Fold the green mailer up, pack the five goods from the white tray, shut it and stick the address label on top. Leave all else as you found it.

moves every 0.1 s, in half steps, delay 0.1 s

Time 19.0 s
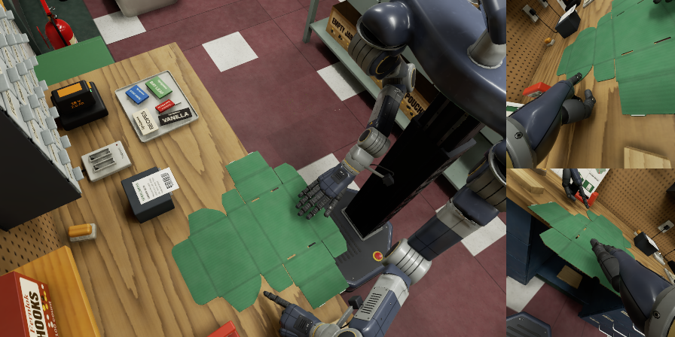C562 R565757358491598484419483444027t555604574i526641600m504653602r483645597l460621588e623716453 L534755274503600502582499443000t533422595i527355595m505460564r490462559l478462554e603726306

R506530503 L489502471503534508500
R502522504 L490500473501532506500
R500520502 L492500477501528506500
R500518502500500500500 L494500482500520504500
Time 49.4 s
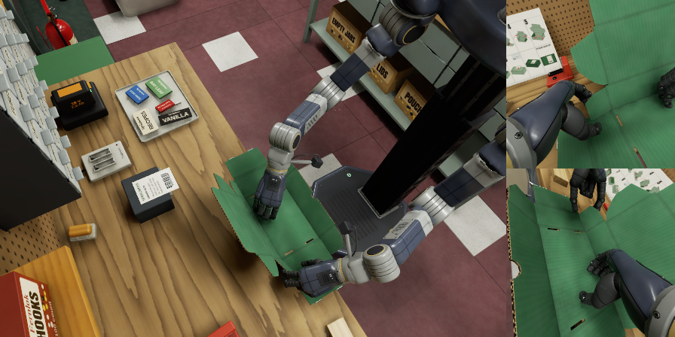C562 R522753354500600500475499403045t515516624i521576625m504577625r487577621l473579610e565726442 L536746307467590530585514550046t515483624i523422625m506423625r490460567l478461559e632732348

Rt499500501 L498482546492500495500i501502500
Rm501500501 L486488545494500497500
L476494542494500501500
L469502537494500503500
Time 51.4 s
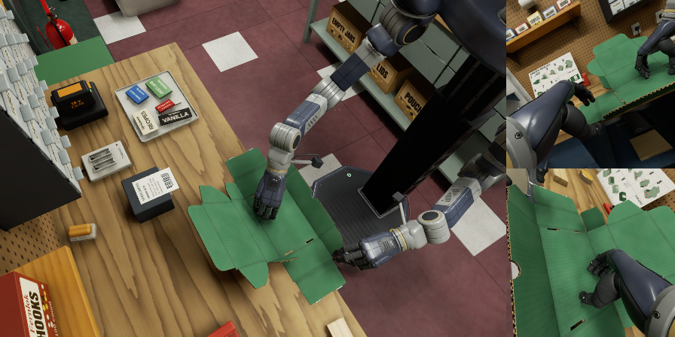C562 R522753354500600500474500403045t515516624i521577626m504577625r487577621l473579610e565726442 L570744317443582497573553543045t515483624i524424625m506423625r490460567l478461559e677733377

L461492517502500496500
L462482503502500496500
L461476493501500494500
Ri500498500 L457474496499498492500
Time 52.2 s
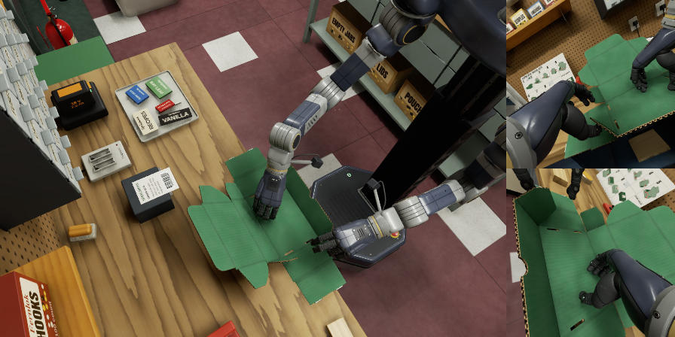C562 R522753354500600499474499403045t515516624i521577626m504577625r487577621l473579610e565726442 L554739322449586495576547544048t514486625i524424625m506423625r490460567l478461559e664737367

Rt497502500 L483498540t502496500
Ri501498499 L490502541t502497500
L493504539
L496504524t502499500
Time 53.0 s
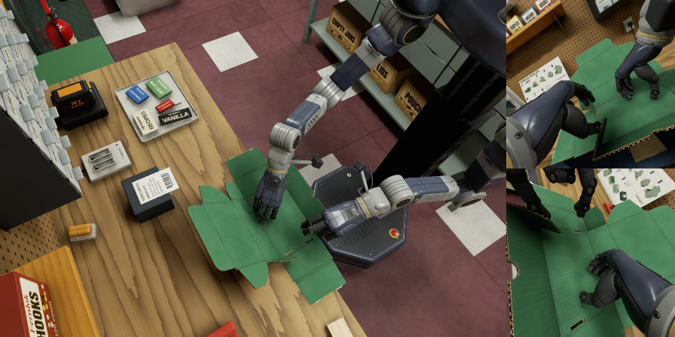C562 R522753354500600500474500403044t515517624i522575625m504577625r487577621l473579610e565726442 L548738334451587492576547544042t515481625i524424625m506423625r490460567l478461559e663737365

Lt501502500
Ri500502500m500499500 L498502500
L498504500t501502500
Rt499501500i500503500
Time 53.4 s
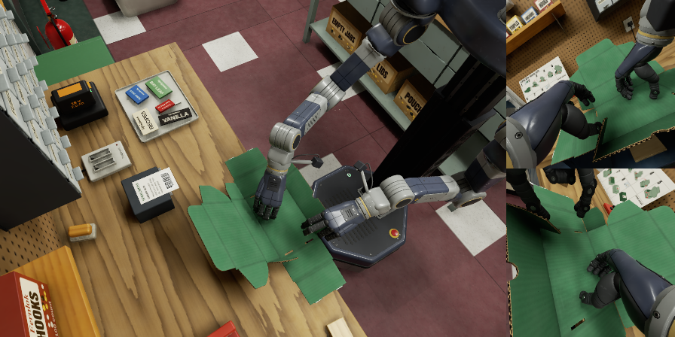C562 R522753354500600500475500403044t514517624i521575625m503577625r487577621l473579610e565726442 L548738334451587492576547544044t516482624i524424625m506423625r490460567l478461559e663737365

Rm501499500 L498502500
Rm501499501 Lt500502500
hold
Ri499503501 L503492488498500500500
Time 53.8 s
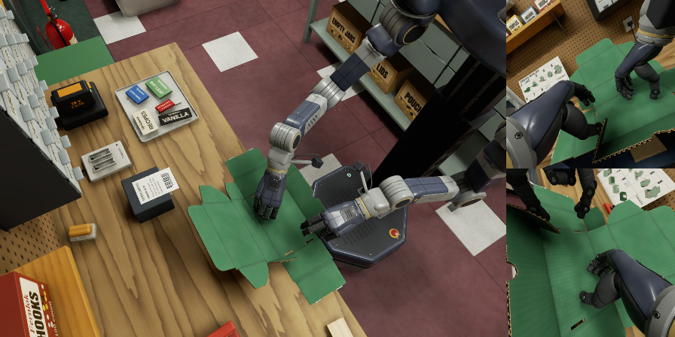C562 R522753354500600500475500403044t515517624i521576625m504577625r487577621l473579610e565726442 L548739334451587492577547544045t516483624i524424625m506423625r490460567l478461559e663737364

R502520504 L507478465
L516476450498510504500
L529486445499522508500t499500500
L539494444497530510500t499499500
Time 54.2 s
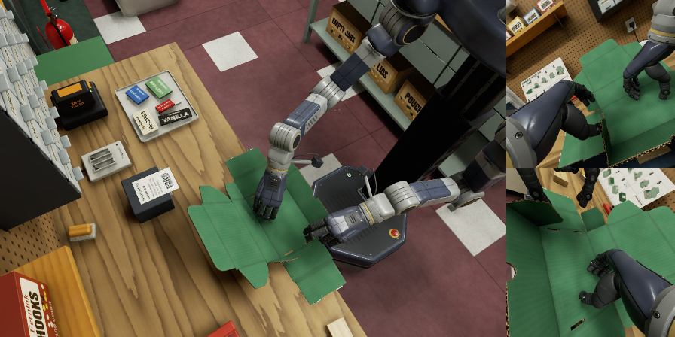C562 R522753354499600499475499403045t515517624i521577626m504577626r487577621l473579610e565726442 L550735327450586493577548541046t516484624i524424625m506423625r490460567l478461559e662737365

L543496444493532513500
L542504454491534517500t500499500
L540518472490532519500
L539528485488530521500
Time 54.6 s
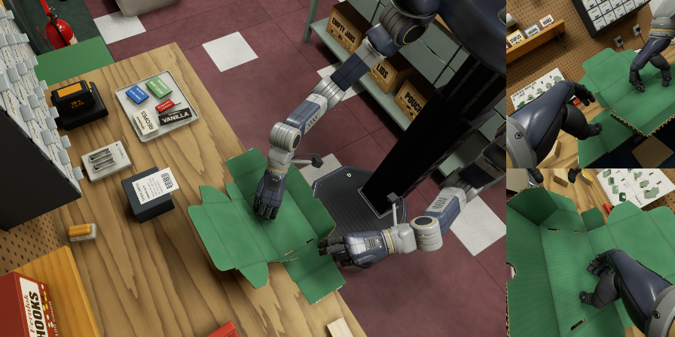C562 R522753354499600499475499403045t515517624i521577626m504577626r487577621l473579610e565726442 L558735317443582501580555524045t515484624i524424625m506423625r490460567l478461559e661737367

Rt498502501 L537534489488528521500
L537536489488528521500
Ri500502500m499500500 L535538489490528519500
L523542490491526517500
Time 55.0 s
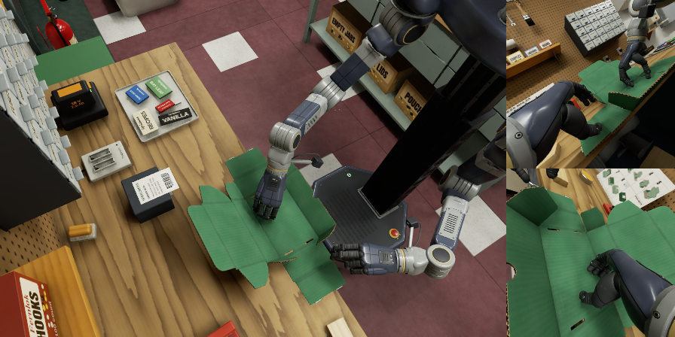C562 R522753354500600499474499403045t515517625i520577626m504577626r487577621l473579610e565726442 L567742313431572509572569499045t515483624i524424625m506423625r490460567l478461559e661737368

L507548493495520512500
Rt499501500 L491548493499514506500
L479540490500512502500
Rt499501499m500501499 L473526486
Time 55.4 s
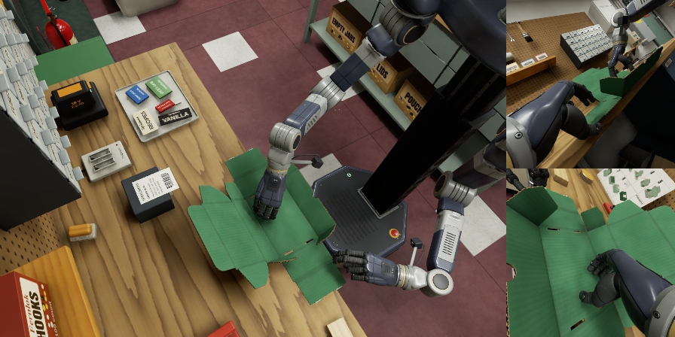C562 R522753354500600500474500403045t515517625i520578626m503576625r487577621l473579610e565726442 L569751312426565517563576485045t515483624i524424625m506423625r490460567l478461559e656737364

L466512483500502496500
Ri501500500m501501500 L464496483499502494500
L473478486500504496500
L483462491502506496500
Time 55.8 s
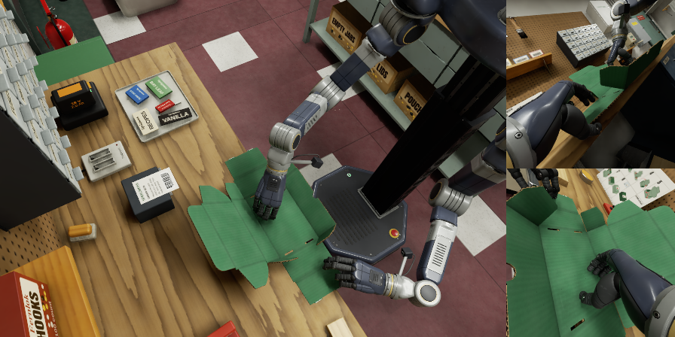C562 R522753354500600500474499403046t515516624i521577625m504577625r487577621l473579610e565726442 L563754308428566520564575483045t515483624i524424625m506423625r490460567l478461559e650737357

L492450497504510498500
L494440503506512497500
L493436511506514497500
Rm499499500 L487438517506516497500t499499500
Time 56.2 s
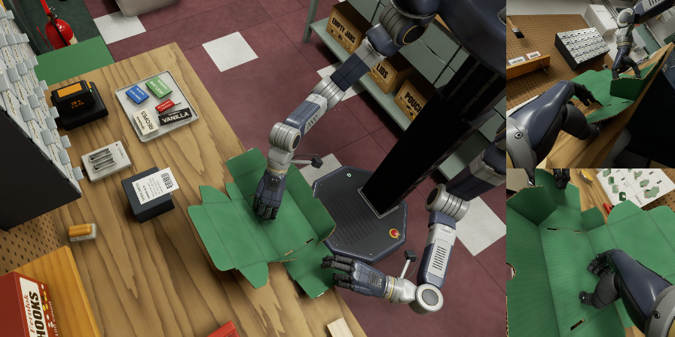C562 R522753354500600499474499403046t515516624i521577625m504577625r487577621l473579610e565726442 L560744307431567527564574481046t516484624i524424625m506423625r490460567l478461559e646736352

L484440525508518497500
Ri500499500 L481442532508518497500
L479446534508516497500t500497500
L477452538508514497500
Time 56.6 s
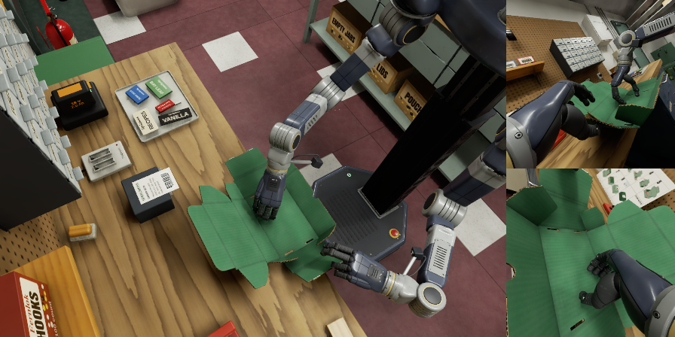C562 R522753354500600499474499403046t515516624i521577625m504577625r487577621l473579610e565726442 L557731313436567538563574476047t514485625i524424625m506423625r490460567l478461559e642734347

Rt498503500 L474460544506514497500
Rt498503501 L470466551506512497500t501497500
Rm501500501 L470472551506512497500
L470480551504510498500t502497499
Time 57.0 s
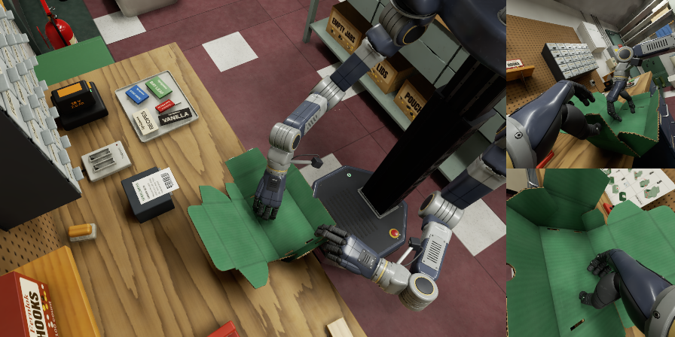C562 R522753354500600500474499403046t515516624i521577625m503577625r487577621l473579610e565726442 L553723321441566547562574474046t514484625i524424625m506423625r490460567l478461559e639733345

L470490549504508498500
L470496549502508496500
L472500549502506496500
Rm500501500 L484500527500502498500
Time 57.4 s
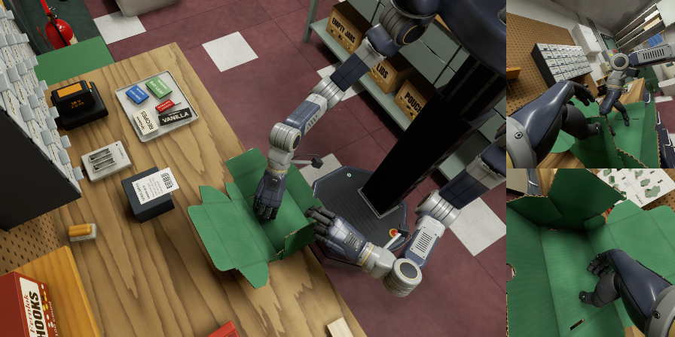C562 R522753354500600500474500403045t515517625i521577625m504576625r487577621l473579610e565726442 L546719333447566554562573471044t515482624i524424625m506423625r490460567l478461559e636733346

L511500483498496502500t501499500
Rt497502499 L535498447495488507500
L549502435492484505500t501501501
L557508441490480501500
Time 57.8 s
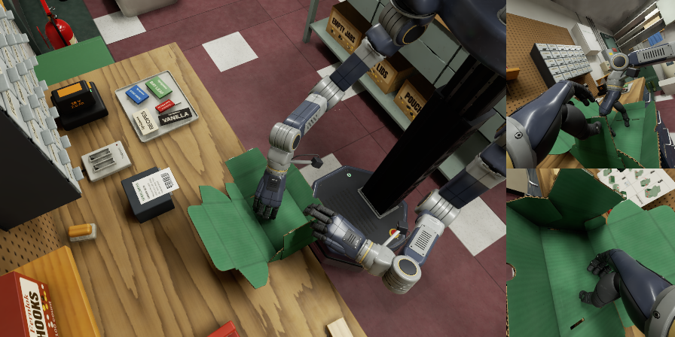C562 R522753354500600500474500403044t515517625i521577625m504577625r487577621l473579610e565726442 L547719331445566551562573471043t515481624i524424625m506423625r490460567l478461559e637733346

Ri500500501 L564514450488478499500
L561508468485478493500t500501500
L549490490481476488500
L537476505481476486500t499501500
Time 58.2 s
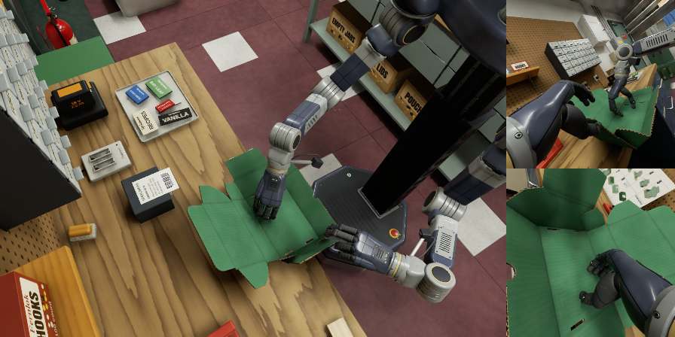C562 R522753354500600499474499403045t515517624i521576625m504577625r487577621l473579610e565726442 L560721320439571535567570475044t516483625i524424625m506423625r490460567l478461559e644735350

L525472514483480485500t499500500
L515478513489486489500
L505488508495494494500
Ri500501500
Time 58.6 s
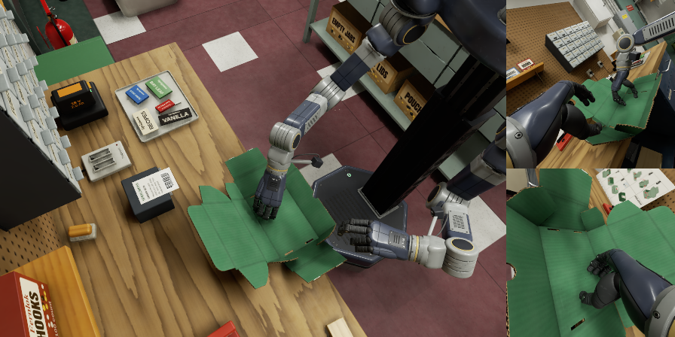C562 R522753354500600499474499403045t515517624i521576626m504577625r487577621l473579610e565726442 L566716321442580518576561478045t515483624i524424625m506423625r490460567l478461559e648736354

hold
hold
R502490504 L487500507497500492500
R502460504t498503501 L473498512495500486500
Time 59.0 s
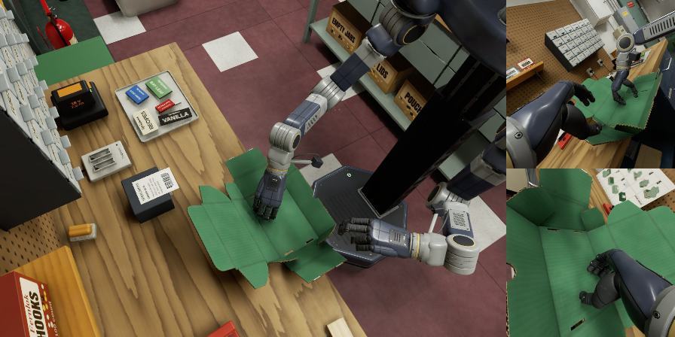C562 R522753354500600499474499403045t515517624i521576625m504577625r487577621l473579610e565726442 L567715321443581516578559478045t515483624i524424625m506423625r490460567l478461559e648736354

R500428500t501500501m500499500 L467494517494500482500
R502416504498502500500t502498500 L470494519494500482500
R497414512496508500500 L468494519494498480500
R488422523496514500500 L464496519494498480500
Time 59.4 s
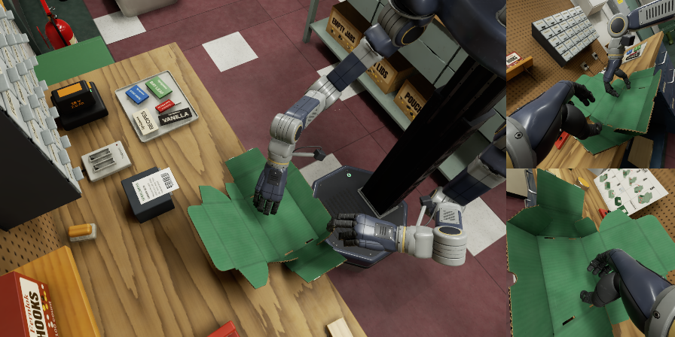C562 R522741354500600500474500403044t514518625i521577626m504577625r487577621l473579610e561723440 L560715323454588513584548476045t515483624i524424625m506423625r490460567l478461559e642735349

R477450536492522499500e491496515 L462498521492500481500
R470476545490530499500 L460500520494500478500
R468492551488534499500 L460504520494498478500
R468492551488534499500 L464510521494498480500
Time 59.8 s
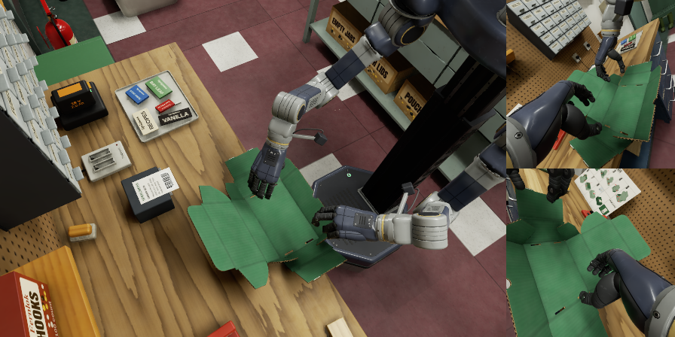C562 R518730360500600495462495408045t515517624i521577626m504577625r487577621l473579610e560723443 L553715327466594509590535475045t515483624i524424625m506423625r490460567l478461559e634731343

R470494551488532501500 L466520519494500482500
R470492549488532501500 L465530517495500484500
R470494549490532499500 L469538517495500486500
R468494549490532499500 L473542514495500488500
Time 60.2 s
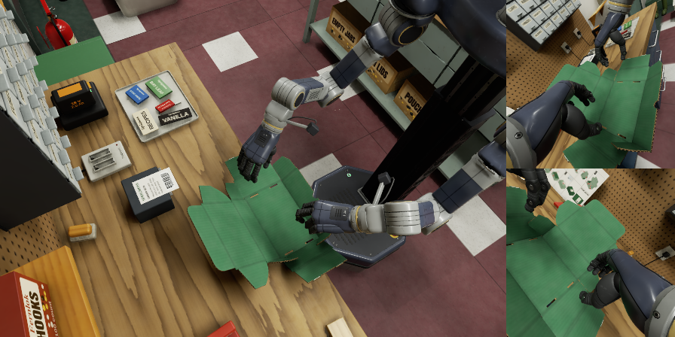C562 R510728371497599485437486423045t515517624i521577626m504577625r487577621l473579610e566727448 L544720331482598505595518475045t515483624i524424625m506423625r490460567l478461559e627728341

R468494549488532501500 L477544512497500492500
R468498545488532501500 L479546512497500492500
R463520533490528499500 L481546514497500492500
R459540518494520501500 L481544512497500492500
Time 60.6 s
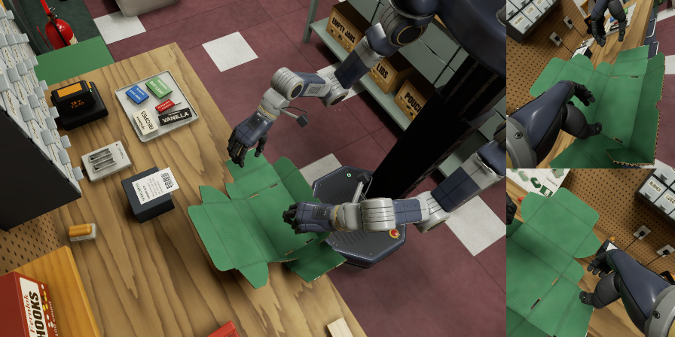C562 R502727381493597477421481442045t515517624i521577626m504577625r487577621l473579610e571730450 L538730334491600503596510474045t515483624i524424625m506423625r490460567l478461559e625728342

R464554499498510500500 L481544510497500492500
R471552489 L481540510497500492500
R485532491 L483538510497500494500
L485534509497500494500
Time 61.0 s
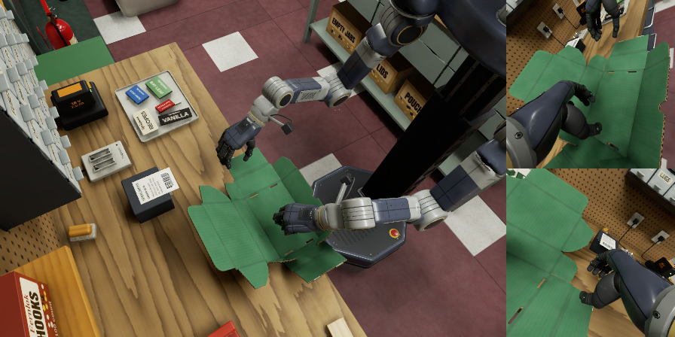C562 R493737382492596475415480451045t515517624i521577626m504577625r487577621l473579610e573731450 L534740336497600501596503474045t515483624i524424625m506423625r490460567l478461559e624727343

L493520507
hold
hold
hold
